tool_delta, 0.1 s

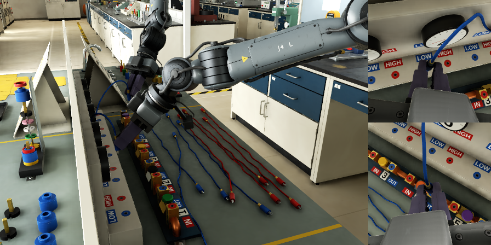R -176 334 1055, -34 75 -57, -87 -2 49, 12. L -143 334 691, -66 75 1, 4 2 100, 11. Base. Camera 493, 0 39 92, 100 0 0

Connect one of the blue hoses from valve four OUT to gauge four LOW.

R486498521500507504488 L491501526501506497489 B500500500
